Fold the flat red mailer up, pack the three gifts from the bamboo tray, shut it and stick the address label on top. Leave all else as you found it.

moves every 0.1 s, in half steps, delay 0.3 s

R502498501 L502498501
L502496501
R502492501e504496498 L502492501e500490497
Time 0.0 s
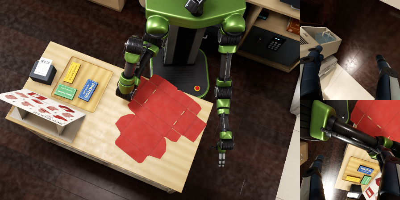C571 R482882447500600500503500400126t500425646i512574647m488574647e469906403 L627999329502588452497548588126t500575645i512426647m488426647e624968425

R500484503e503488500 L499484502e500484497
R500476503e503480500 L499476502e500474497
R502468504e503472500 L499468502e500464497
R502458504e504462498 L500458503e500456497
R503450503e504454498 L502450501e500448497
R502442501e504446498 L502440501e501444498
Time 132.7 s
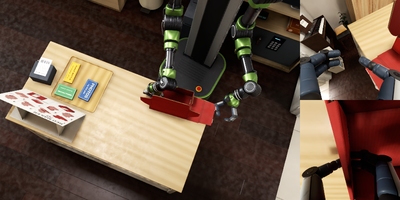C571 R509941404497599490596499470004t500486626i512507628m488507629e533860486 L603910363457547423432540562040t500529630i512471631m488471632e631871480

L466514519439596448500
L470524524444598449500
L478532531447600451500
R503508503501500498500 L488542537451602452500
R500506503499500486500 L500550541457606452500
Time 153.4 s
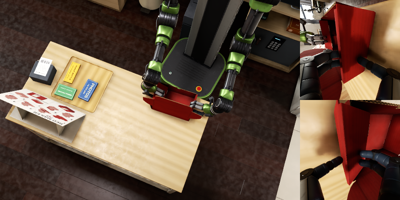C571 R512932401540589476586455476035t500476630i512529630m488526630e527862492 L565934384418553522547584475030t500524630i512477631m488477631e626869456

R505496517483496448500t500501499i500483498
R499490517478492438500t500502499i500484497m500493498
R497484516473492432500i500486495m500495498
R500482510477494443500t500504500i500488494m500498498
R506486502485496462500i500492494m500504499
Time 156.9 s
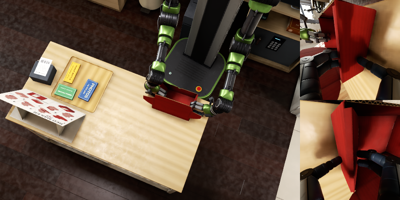C571 R516936404537590477586457472031t500475630i512522630m488523630e529864495 L565934384418553522548584475030t500524630i512477631m488476631e626869457

R499516502502500510500 Lt500497499
R496518502503500513500t500501500m500501500
R495514503504502511500t500506498i500496499m500498499
R493508505502502510500t500512494i500492497m500494497
R493504505502502507500t500516491i500488495m500488495
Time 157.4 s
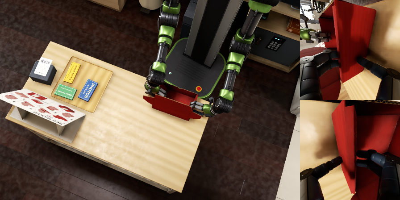C571 R516938403535591477587460471028t500475629i512522630m488520630e529863494 L565934384418553522548584475030t500524630i512477631m488477631e626869457

R495500503
R499498502500500503500t500511495i500491497m500491497 Lt500498499
R500498500500500503500t500508498i500494499m500493498
R502498501502500504500i500495500m500494499
R503502500504502511500t500508498i500495499m500494498 Lm500501500
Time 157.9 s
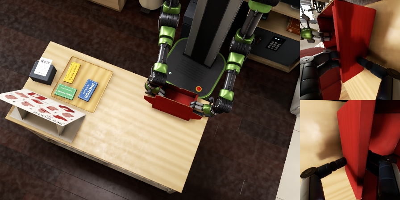C571 R515939404530593479589465470008t500486624i512512626m488512627e530863494 L565934384418553522548584475029t500523629i512477630m488478630e626869457

R503508500508502519500t500509497i500494499m500493498 Lt500498500
R503512500510504529500t500510496i500494498 Lt500499500
R503514500512504536500i500494498m500493497
R503514500514504540500t500511495i500494497m500492497 Lt500499500
R504514501516504541500 Lt500498501m500501499
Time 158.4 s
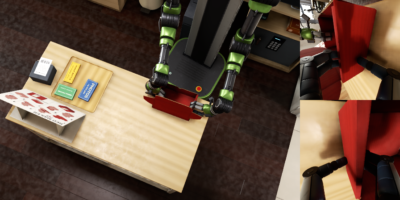C571 R514940404524595481590471469005t500487626i512509628m488509628e530863493 L565934384418553522548584475029t500524629i512477630m488477631e626869457

R504514501514504537500i500494498 Lt500498501
R504514501512502530500m500493498 Lm500500499
R504512501508502519500t500512493i500494498
hold
R503512503
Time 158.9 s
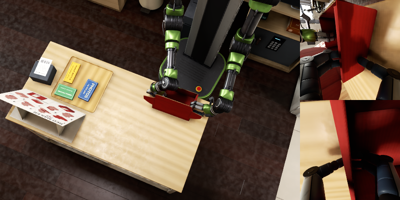C571 R514941404499599490593497465004t500488626i512509627m488509627e534860487 L565934384418553522548584474030t500525630i512477630m488478631e626869456

R503512503500500503500
hold
hold
R504510501502500501500 L500490503500504503500
L507482504500508503500
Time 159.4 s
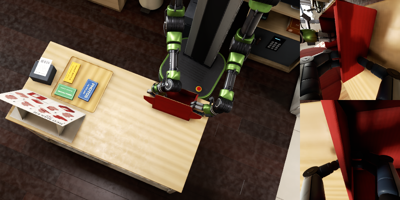C571 R513942404493599492593504464004t500488626i512509627m488509628e536858484 L565934384418553522548584474030t500524630i512477630m488477631e626869456

L512474502t500497500i500500501
L514472499
L515478497500502500500
Rt500511494m500491495 L517486495i500501499
Rt500510495i500491496m500490495 L514498496t500498499i500501498
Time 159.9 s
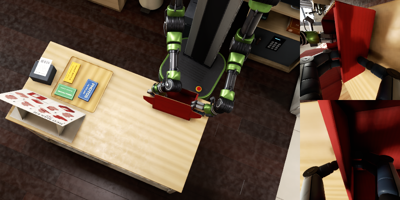C571 R514942404493599492593504464005t500488626i512509628m488510628e536858484 L566931384419553525546584473031t500524630i512476632m488476631e626869456

L508510499t500501499
L502518501t500502500m500500501
L499522502
L499520502
L499520502
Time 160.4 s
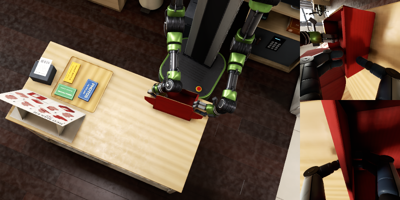C571 R514942404493599492593504464004t500489625i512510628m488510629e536858483 L568930383419553525546584473028t500522629i512477630m488477630e627869456

Li500504501
hold
Li500507500m500504499
Rt500509496i500491495m500490494 Li500509500
L499510504i500510499m500505499
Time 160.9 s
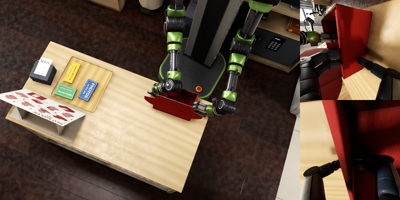C571 R514942404493599492593504464004t500489625i512510628m488510629e536858483 L568932383418552525546585473034t500524630i512472631m488474631e627869455

Li500511499m500506499
Li500512499
Lm500507499
Rt500509497 Li500513498
R502508504499500494500t500504498i500496498m500495497 Li500514498m500507499
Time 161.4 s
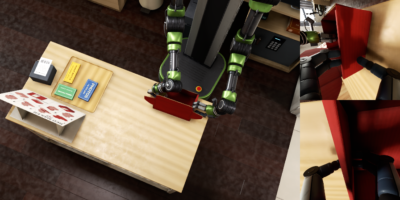C571 R514942404493599492593504464004t500489625i512510628m488510629e536858483 L568933383418552525546585473033t500524630i512472631m488474631e627869455

R507506504494498485500t500499500i500499500m500499500 Li500514497m500508498
R507504504492498481500t500498500i500502500m500502500 Li500515497
R507504504494498485500t500497500i500503500m500504500
R507500501t500497500i500505500m500505500 Li500515497m500508498
R508498499498500493500t500492501i500510501m500511501 Li500515497
R506490499492498481500t500490503i500512502m500512501 Li500516496
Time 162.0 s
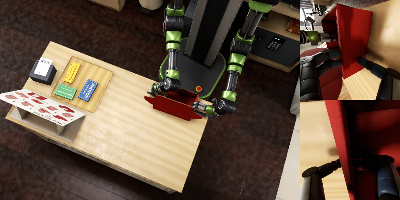C571 R515942404498599490594498465007t500486626i512510628m488510629e535859485 L568932383418552525546585473032t500524630i512473631m488476631e626869455

R502482501484496459500t500489503i500511502m500510501 Lm500507498
R496472502477494440500t500494503i500508502m500504501
R492466504473492429500t500500501i500505501m500500501 Li500516496
R492458504469492424500 Li500517495m500507497
R489454504469492421500i500498500m500497500
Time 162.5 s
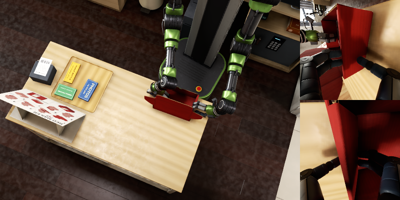C571 R517941404514598485593482467033t500474629i512525630m488524630e534861488 L568932383418552525546585473031t500524630i512474631m488477631e627869455

R489452504469492421500i500496500m500497499
R486454504469492424500i500495500m500497499
R483464502475494436500m500497499 Li500517495
R480476499481496454500t500502499i500499499 Lm500506499
R481494498487498471500t500505498i500499499m500497499
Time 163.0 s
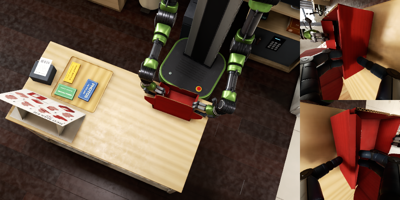C571 R516933405560574470572434479033t500475629i512526631m488524631e526864497 L568932383418552525546585473030t500524630i512475630m488477630e627869455

R488510498m500498499 Li500516496m500505500
R496520499i500498499 Lm500504500
R500526500t500501500 Lm500504500
R501524498i500499500 Li500516496
R503522500t500500501m500499500 Lm500504500
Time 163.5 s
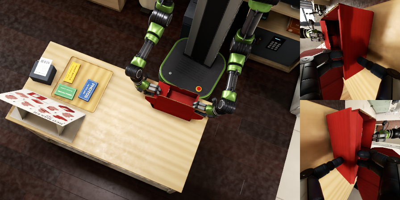C571 R513930405578552465552415489028t500478628i512524630m488522630e518862496 L568932383418552525546585473029t500524630i512476630m488478630e627869455

R503520500i500498500
L502516504
R504516501t500498501i500494500m500497500
Ri500492499m500495499 Lm500504500
Ri500490499m500494499
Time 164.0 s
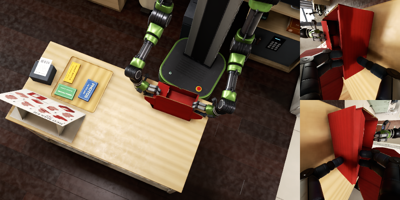C571 R513932404578551464552415490033t500478629i512529631m488526631e517861494 L568932383418552525546585473030t500524630i512476630m488478631e626869455

Rt500499500i500489498m500493499 Lm500503500
Ri500487498m500492499 Lm500503499
Ri500486498m500491499 Li500517495
Ri500485497m500491498
Ri500484497m500490498
Ri500484496
R505506504i500483496m500490498
R505496504i500483495m500489497 Lm500502500
R506486499i500482495
R505482491
